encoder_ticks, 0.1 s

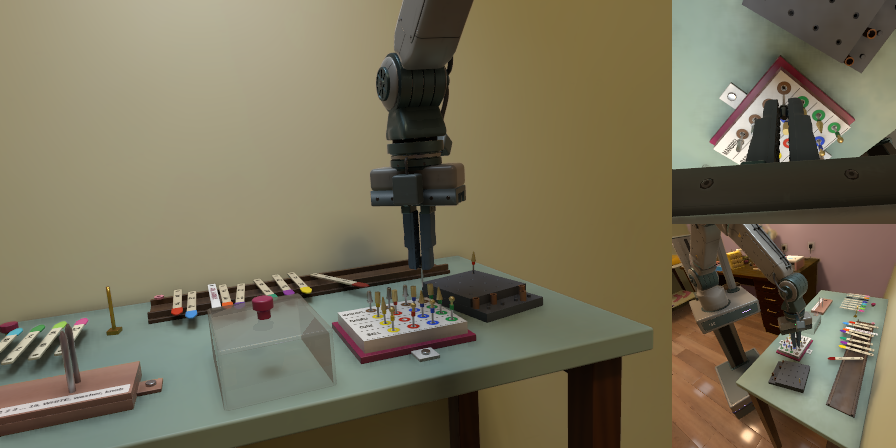R joints -13 42 7 92 -7 46 43, 596 171 80, 0 0 -100, -34 -94 0, 7. Torso joints 561. Camera -25 176 232, 97 16 -16, 15 -99 -8
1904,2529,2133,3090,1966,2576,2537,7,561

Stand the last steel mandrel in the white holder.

1903,2535,2132,3093,1966,2568,2538,0,561
